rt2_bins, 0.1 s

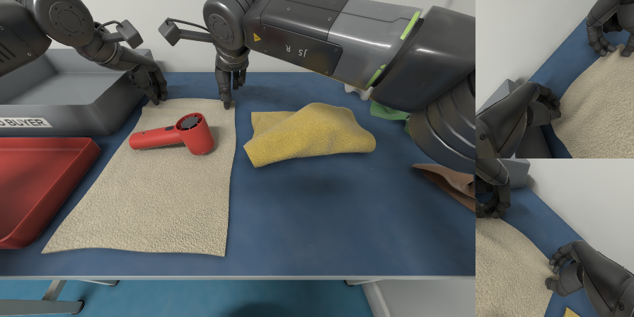R 750 33 798, 1 1 -100, 99 11 1, 20, tips 15 25 124, 24 65 125, 7 53 126, -10 40 66, -22 39 60. L 751 222 798, 1 -1 -100, -96 27 -1, 0, tips 15 -45 125, 23 -67 125, 6 -53 126, -10 -40 66, -21 -39 60. Base. Head 0 20. Camera 333 1 1033, 66 0 -75, 0 -100 0

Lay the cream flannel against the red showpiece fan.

0 128 128 128 128 128 128 207 128 129 128 128 128 128 128 129 128 128 128 128 128 128 128 128 128 129 128 128 128 254 128 135 128 128 126 128 128 122 129 128 128 128 128 128 128 128 128 128 128 128
